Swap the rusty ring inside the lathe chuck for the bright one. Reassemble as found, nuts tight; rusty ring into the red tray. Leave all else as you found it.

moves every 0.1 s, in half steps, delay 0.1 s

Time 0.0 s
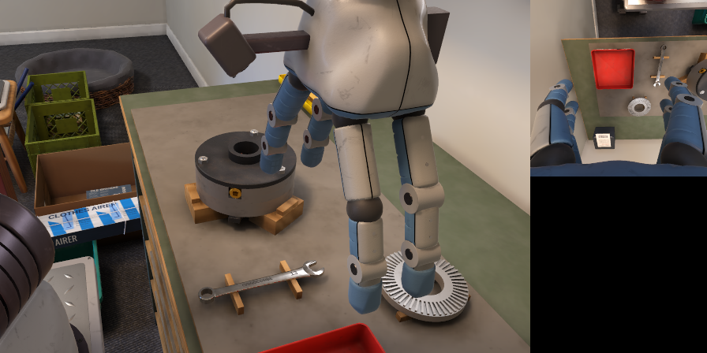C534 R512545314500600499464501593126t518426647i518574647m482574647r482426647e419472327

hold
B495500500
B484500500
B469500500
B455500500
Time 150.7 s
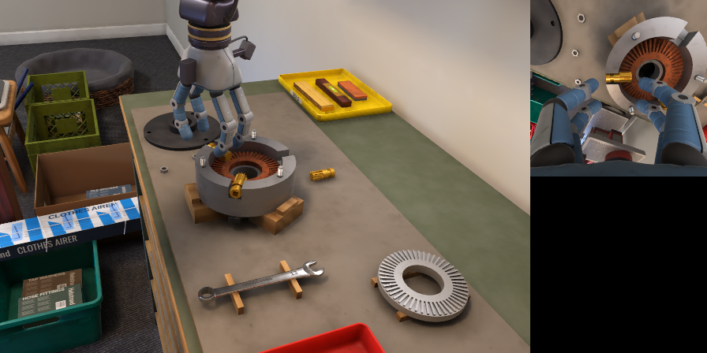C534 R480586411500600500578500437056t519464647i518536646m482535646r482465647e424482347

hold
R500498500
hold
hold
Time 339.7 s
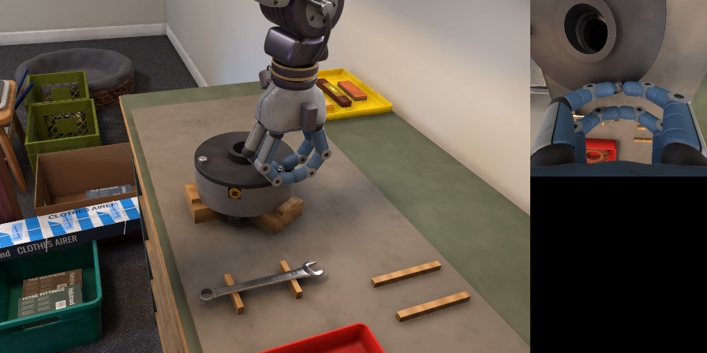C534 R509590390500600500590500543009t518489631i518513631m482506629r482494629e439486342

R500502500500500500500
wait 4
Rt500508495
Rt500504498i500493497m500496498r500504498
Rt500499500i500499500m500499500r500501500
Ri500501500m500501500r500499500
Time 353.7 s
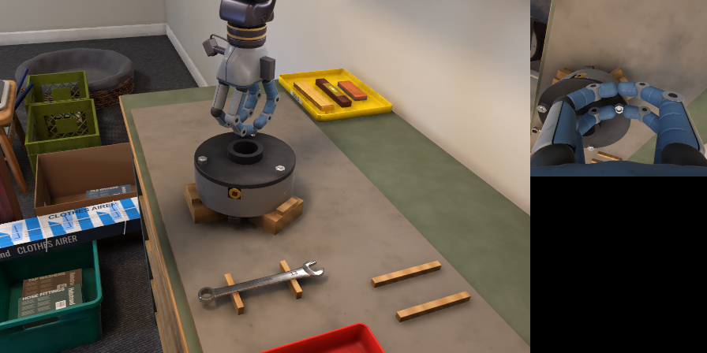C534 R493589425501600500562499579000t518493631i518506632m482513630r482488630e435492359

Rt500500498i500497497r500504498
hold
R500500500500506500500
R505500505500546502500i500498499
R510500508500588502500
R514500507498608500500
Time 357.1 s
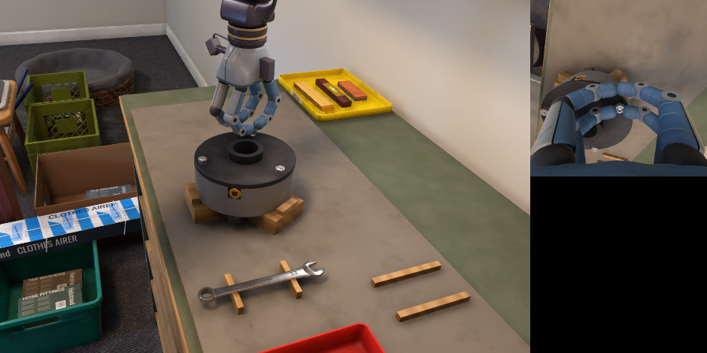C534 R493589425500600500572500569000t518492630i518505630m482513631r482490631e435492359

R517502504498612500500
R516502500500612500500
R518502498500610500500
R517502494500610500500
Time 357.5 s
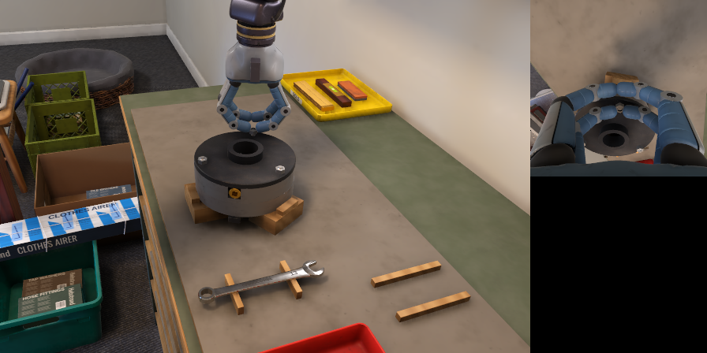C534 R497589427500600500600500493000t518492630i518505630m482513631r482490631e438494361

R514502490500612500500
R513502487500612500500
R509502486498602500500
R505502488498562500500t500499500i500501499m500498499r500502498
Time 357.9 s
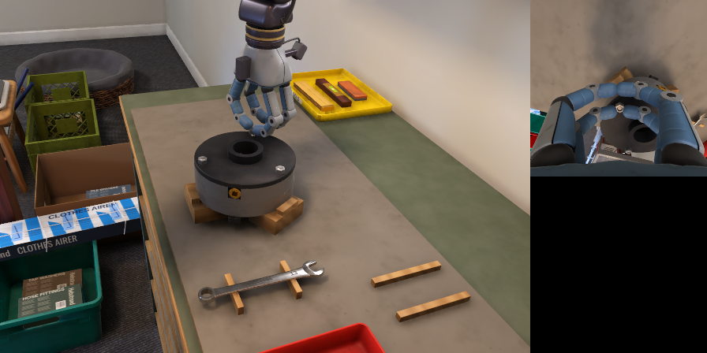C534 R500589425500600501561501421000t518492630i518505630m482513631r482489631e439494360

R501500496500514500500t500496500i500506500m500500499r500498499
R497500503500458500500t500494501i500510501m500502500r500496500
R492500510500412498500t500494501i500509501r500496500
R489502513502392500500r500497500
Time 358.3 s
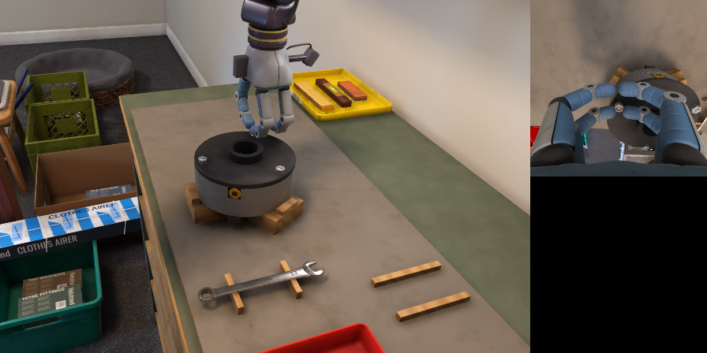C534 R500589424500600500550500413005t518488630i518509630m482513630r482488631e440494360

R486500510502390500500
R483500506500390500500
R482498504500388500500
R484500500500388500500
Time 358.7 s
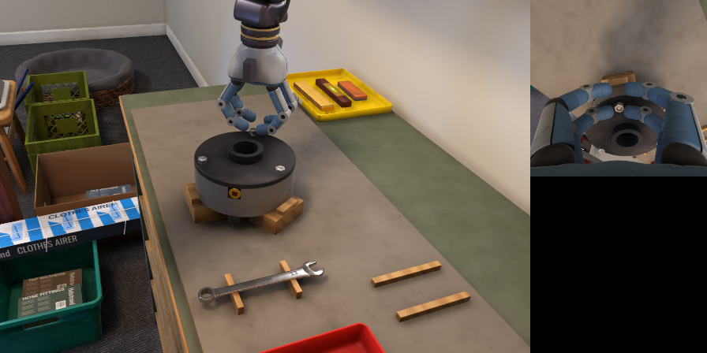C534 R497589426500600500597500478015t518484631i518515631m482515630r482485631e438494361

R485500495502390500500t500503500i500498500m500498500r500502500
R486500493502390500500t500506500i500494500m500495500r500505500
R487500491500398500500
R492500494500436500500t500505500i500494500m500501500r500505500
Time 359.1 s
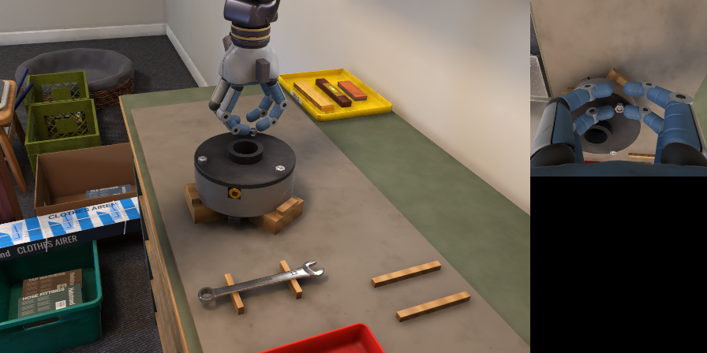C534 R494589425500600501582499558011t518487631i518513631m482514631r482486631e436492359

R495500497500476500500t500504500i500494500m500501500r500505500
Ri500494500r500500499
Rt500504500r500499500
Rt500500499i500498498m500497499r500503499
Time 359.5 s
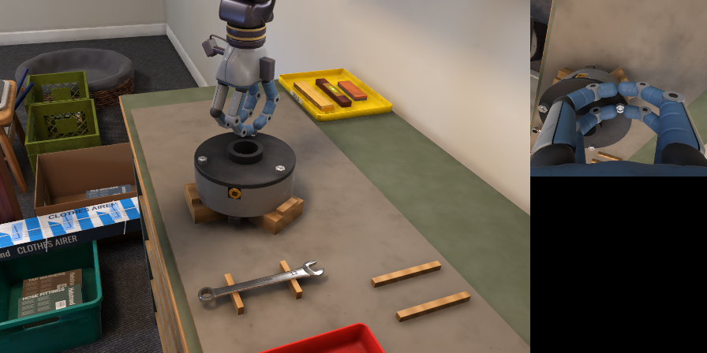C534 R493589425501600500562499579000t518492631i518507631m482514631r482490631e435491359

Rt500501498i500496497m500495498r500505498
Rt500502498r500506498
hold
R502502501500506500500t500502499
R508502506499546502500
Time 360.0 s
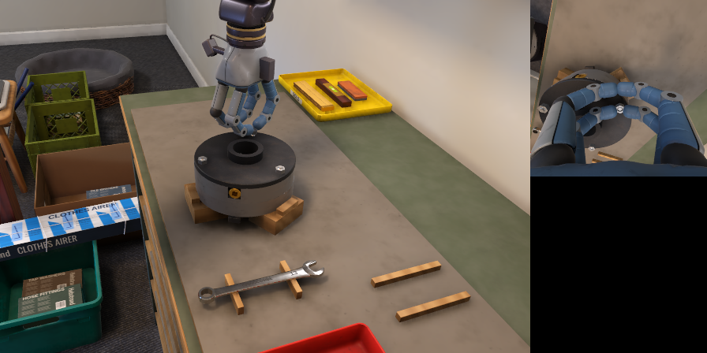C534 R493589425501600500562499578000t518493630i518505631m482513631r482490631e435491359

R513502509499588502500
R516502508500608500500
R518502506500612498500
R518502500500610500500t500501499i500497498
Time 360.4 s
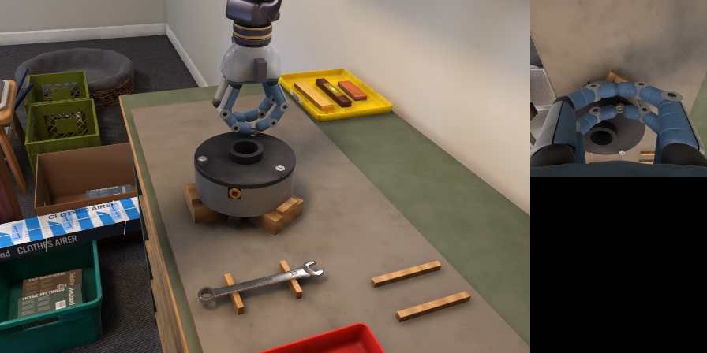C534 R495589426500600500597500525000t518493630i518505631m482513631r482490631e437493360

R518502498500610500500
R517504494498612500500
R516504490498612500500
R513502487500610500500
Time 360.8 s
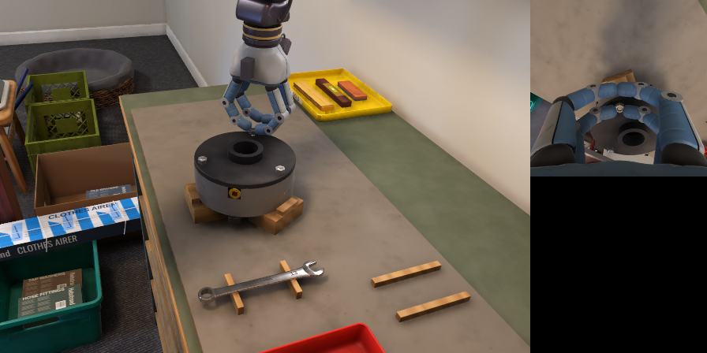C534 R499589426500600500583500444000t518492630i518505630m482513631r482489631e439495361

R509502486500602500500i500498498
R505502488500564500500t500499499i500501499m500497498r500503498
R501502496500514500500t500495500i500507500m500500499r500499499
R495502503500456500500t500492501i500510501m500502500r500496500
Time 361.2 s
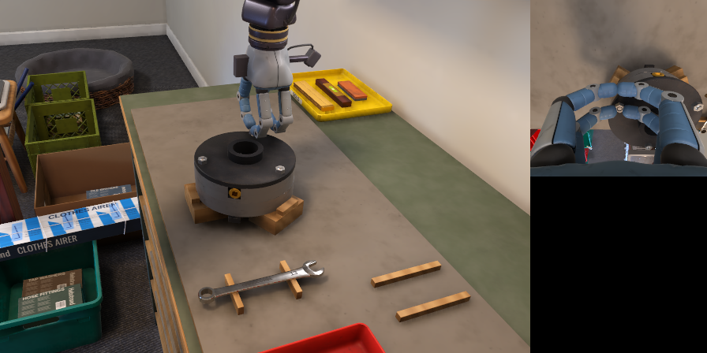C534 R501589424500600501538501407000t518492630i518506630m482513631r482489631e440494360

R490502511500412500500t500493501i500509501m500503500r500496499
R488502511500394498500r500496499
R488500509500390500500t500499500i500502500r500498500
R485498506502388500500
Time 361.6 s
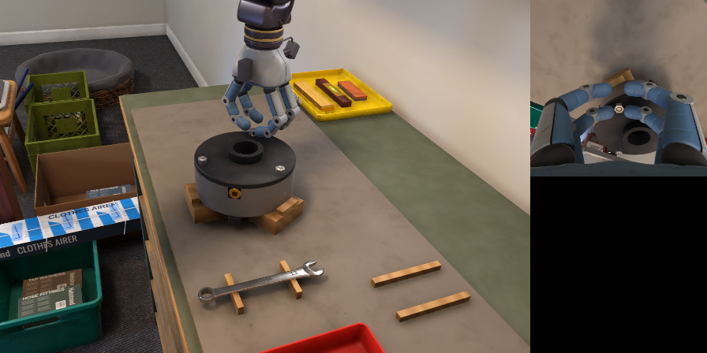C534 R499589426500600500586500449015t518484631i518515631m482515630r482485630e439495361

R482500504502388500500
R482500500500390500500
R485500497500390500500t500503500i500498500m500498500r500502500
R486498493502390500500t500506500i500495500m500495500r500505500
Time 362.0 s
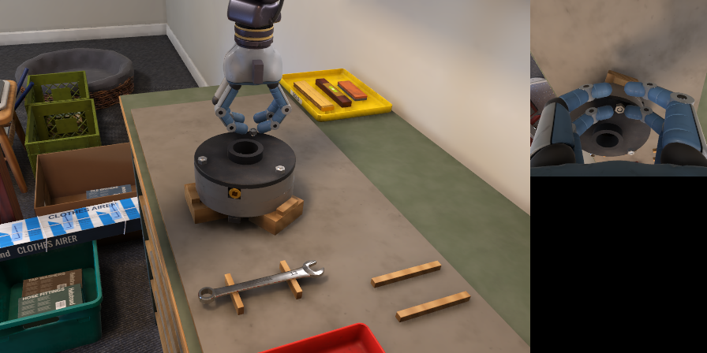C534 R495589426500600500595500530015t518484631i518515631m482515631r482484631e437493361

R487500491500398500500i500495500r500505500
R492500494500436500500t500504500i500495500m500495500r500505500
R497502497500476502500t500503500i500495500m500501500r500505500
Rt500503500i500495500r500500499
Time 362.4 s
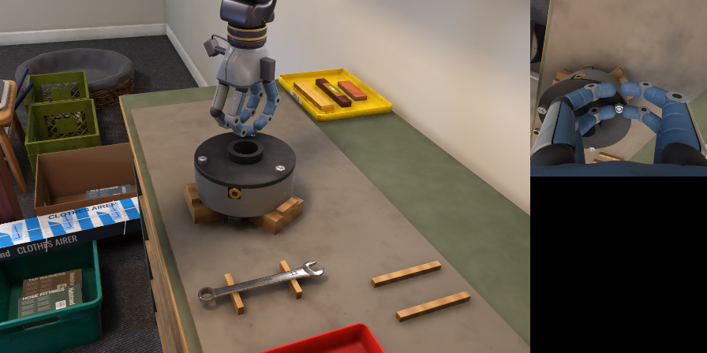C534 R493589425500600500562499578004t518490631i518510631m482512631r482488631e435492359

R500502500t500504500i500495500
R500502502500500500500t500504500
R500500502500506500500t500500499i500497498m500496499r500504499
R505500505500546500500t500500498i500497497m500496498r500505499
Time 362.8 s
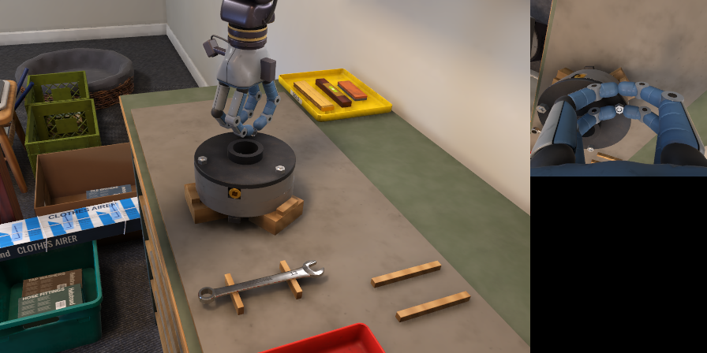C534 R493589425500600500562500579000t518494632i518507632m482513631r482488630e435492359

R512500507498590500500
R516502506498610500500t500502499i500497498m500495498r500506498
R517502504500612500500m500495498
R516502500500610500500
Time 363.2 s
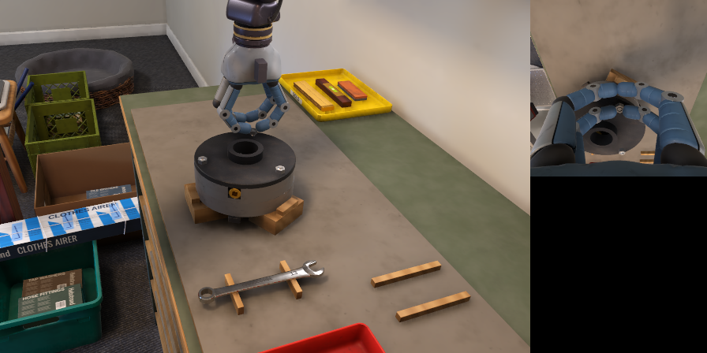C534 R495589426500600500597500524000t518493630i518506630m482513631r482489631e437493360

R518502498500610500500
R517502494500612500500
R514502490498612500500
R511502487498610500500
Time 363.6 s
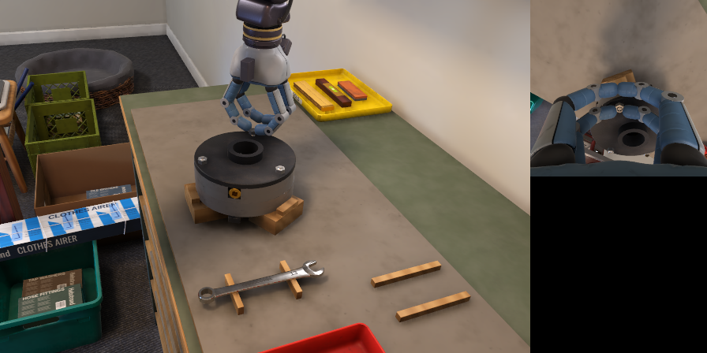C534 R499589426500600500583501444000t518493630i518506630m482513631r482489631e439494361

R509502486500602498500
R505502488500564498500t500499499i500500499m500497498r500503498
R501502496500514500500t500495500i500505500m500500499r500499499
R497502503500456500500t500492501i500509501m500502500r500496500
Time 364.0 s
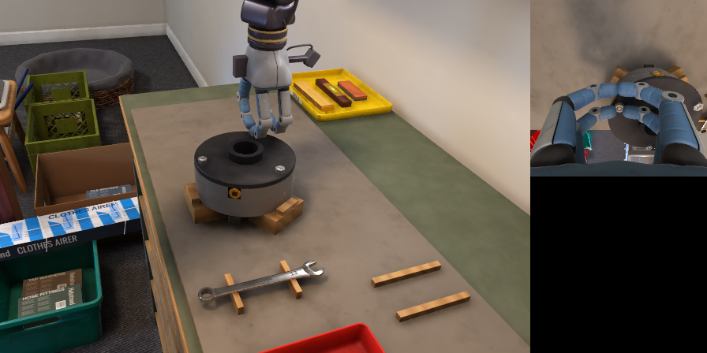C534 R501589424500600500538500407000t518492630i518506630m482512631r482489631e440494360

R492502510500412500500t500493501m500503500r500496500
R488502511500392500500r500496500
R486500510500390500500i500503500r500498500
R483498508502390500500
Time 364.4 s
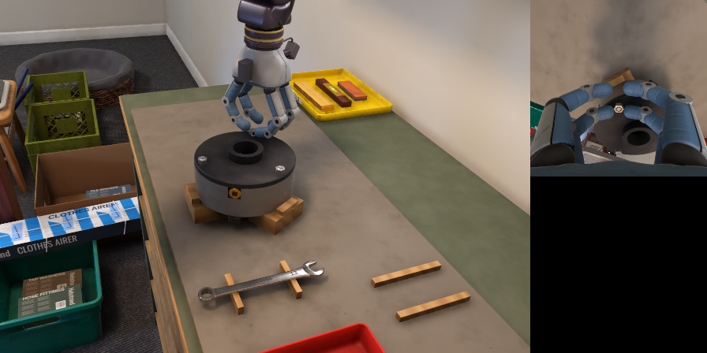C534 R499590426500600500586500449014t518485631i518514631m482515631r482485631e439495361

R482500504502388500500
R484500500500388500500
R485500495500390500500t500503500i500498500m500498500r500502500
R486498493500390502500t500506500i500495500m500495500r500505500
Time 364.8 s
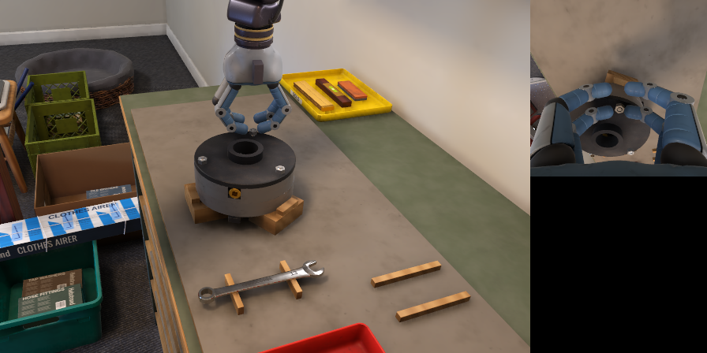C534 R495590426500600500595500530015t518484631i518515631m482515631r482484631e437493360

R487498491500398502500i500495500r500505500
R492500494500436500500t500505500i500495500m500495500r500505500
R497502497500476500500t500503500i500495500m500501500r500505500
Rt500503500i500495500r500501500
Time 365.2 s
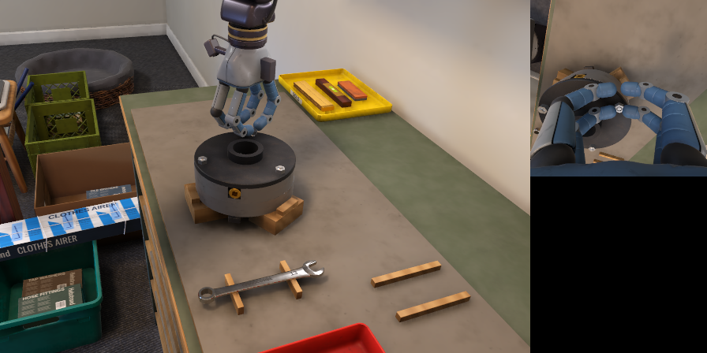C534 R493589425500600500562500579003t518491631i518510631m482512631r482489631e435492359

R500502500500500500500t500504499i500495499
Rt500500499i500499499m500498499r500502499
Rt500501498i500496497m500494497r500505497
Ri500498498m500496498r500504498
Rt500502498i500496497m500494497r500507497
R500502502500508500500t500500499i500498499m500496498r500505498
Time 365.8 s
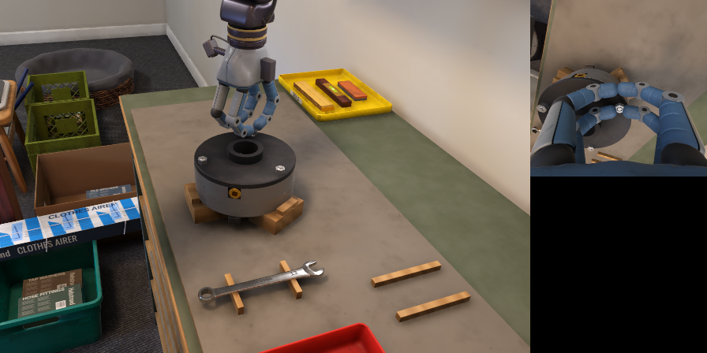C534 R493589425500600500561500579000t518493630i518506630m482513631r482489631e435492359

R505502505500546500500
R511502510500588500500
R514502509500608500500
R516502506500610500500
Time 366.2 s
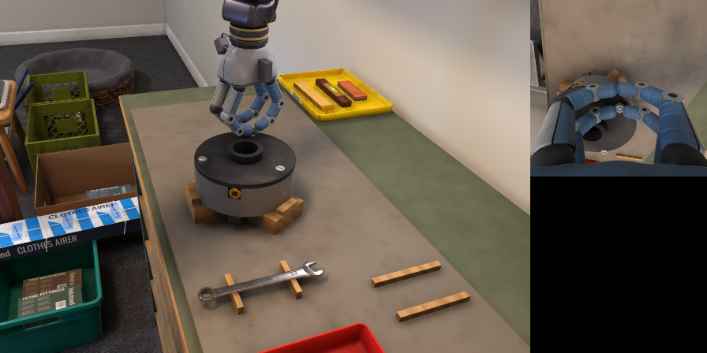C534 R494589426500600500584500554000t518492629i518506629m482513631r482489631e436493360

R517502502500610500500
R518502498500612500500r500504498
R517502494500612500500
R514502490500612500500
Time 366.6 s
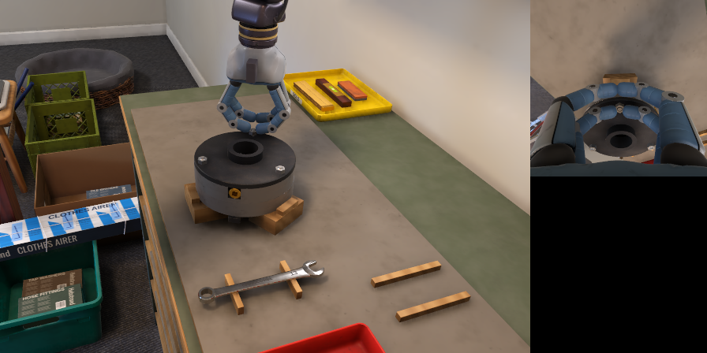C534 R498589426500600500596500473000t518492629i518506629m482513631r482489631e438494361

R511502487500612500500
R509502487500602500500t500501500i500499499
R506502490500564500500t500499500i500502500m500498499r500502499
R501502498500514500500t500496501i500506501m500500499r500498500
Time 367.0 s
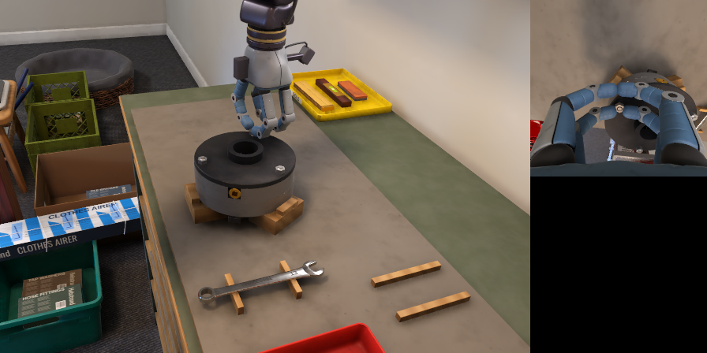C534 R500589424500600500546500411000t518492629i518506629m482513630r482489631e440494360

R497502505500456500500t500493501i500509501m500502500r500496500
R492500510500412500500m500503500r500496500
R488500511500394500500r500496500
R486500510502390500500r500498500
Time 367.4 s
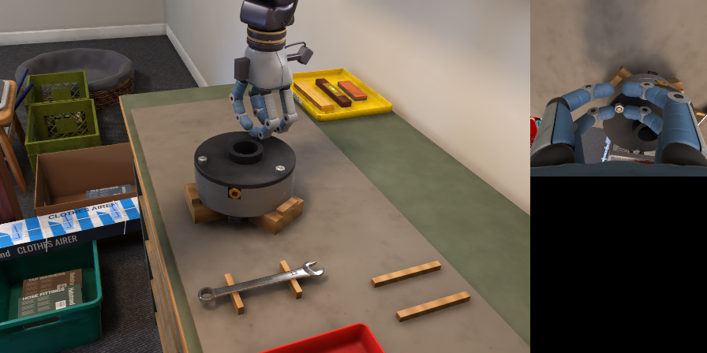C534 R500590425500600500566500425011t518486631i518513630m482514630r482486631e439495360

R483500508502388500500
R482498504502388500500
R484500500500390500500
R485500495500390500500t500503500i500498500m500499500r500502500
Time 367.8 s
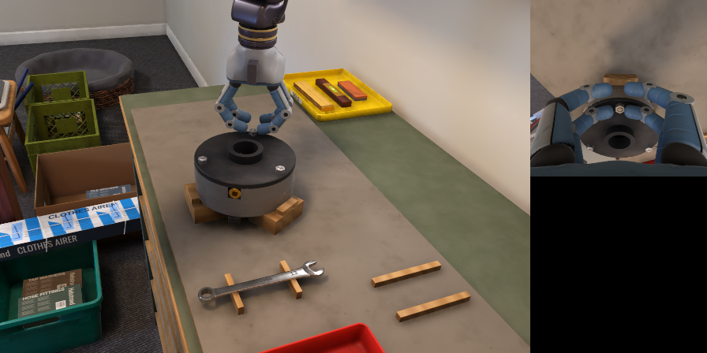C534 R496590427500600500600500499014t518485631i518515630m482516630r482484631e438494361

R486500493502390500500t500506500i500495500m500495500r500505500
R487498491502398500500
R492500494500436500500t500504500i500495500m500495500r500505500
R497502497498476500500t500503500i500495500m500501500r500505500
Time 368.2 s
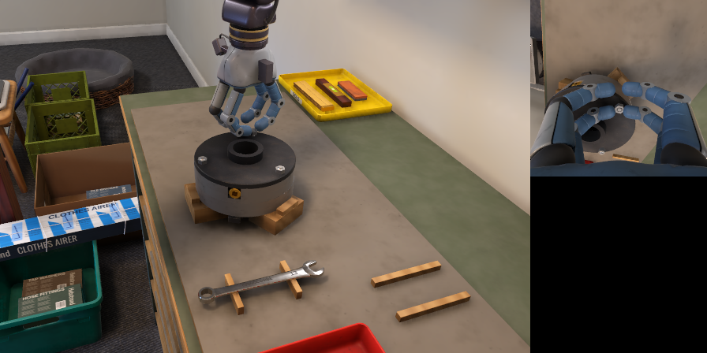C534 R493589425500600501570499572006t518490631i518511631m482513631r482488631e435492359

Rt500503500i500495500r500501500
R500502500500500500500t500503500i500495500
Ri500499500m500499500r500501500
R500502502500506500500t500501498i500497498m500496498r500505498
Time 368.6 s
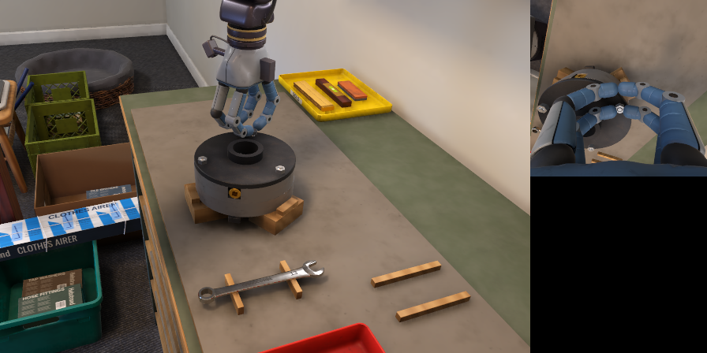C534 R493589425500600500561500579000t518493631i518507631m482514631r482489631e435492359

R505502505500546500500r500504498
R513502509500590502500
R516502508500610502500
R517502504500612500500i500498499
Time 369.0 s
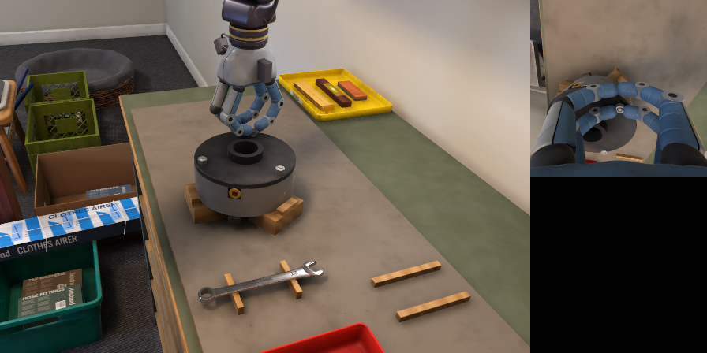C534 R494589426500600500584500554000t518493630i518506630m482513630r482489631e436493360

R516500500498610500500
R518500498498610500500t500501500
R517502494500612498500
R514502490500612498500
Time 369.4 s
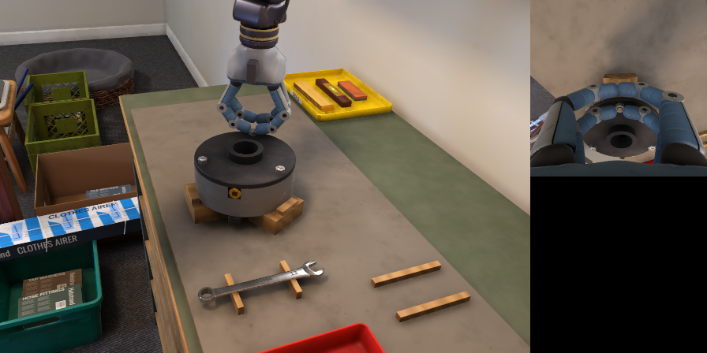C534 R498589426499600500596501473000t518493630i518506630m482513630r482489631e439495361

R511502487500610500500m500497499
R509502487500602500500
R506502490500564500500t500499500i500501500m500498500r500502499
R501502498500514500500t500495500i500506500m500501500r500499500
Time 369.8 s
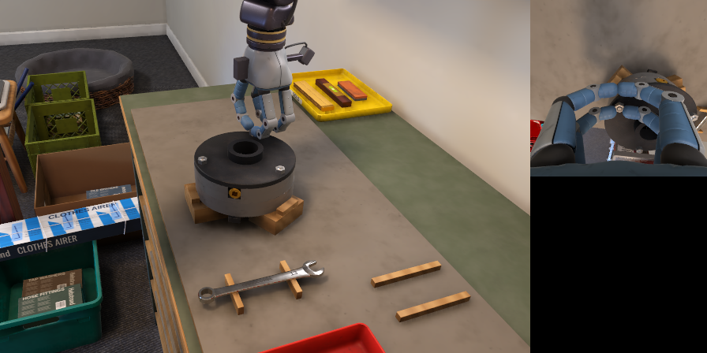C534 R500589424500600500546500411000t518493630i518506630m482513630r482489631e440494360

R497502505500456500500t500493501i500509500m500502500r500496500
R492500510500412500500t500494500m500503500r500496500
R488500511500394500500r500496500
R486500510502390500500r500498500
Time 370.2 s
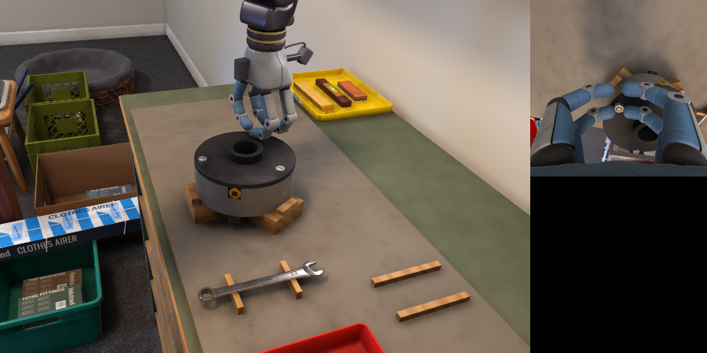C534 R500590425500600500566500425011t518486631i518513630m482514630r482486630e439495360

R483500508502388500500
R482498504502388500500
R484500500500390500500
R485500495500390500500t500502500i500499500m500499500r500502500
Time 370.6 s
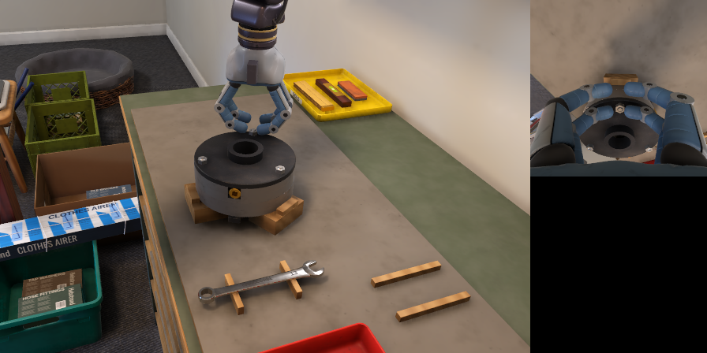C534 R496590426500600500600500499014t518485630i518515630m482515630r482484630e438494361

R486500493500390500500t500505500i500495500m500495500r500505500
R487498491502396500500
R492500494500434500500t500504500i500495500m500498500r500505500
Rt500503500i500495500m500501500r500505500
